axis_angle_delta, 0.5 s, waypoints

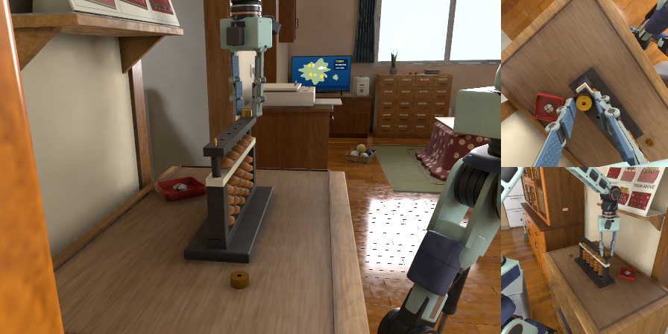R 365 -424 221, 0 -1 -100, -42 91 -1, 37. Base. Camera 846 346 339, -51 -81 -27, -84 54 -2

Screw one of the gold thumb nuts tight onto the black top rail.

position: -0.1 0.0 0.0; rotation: 0.00 0.00 1.00 68.4
base: 0.0 0.0 0.0
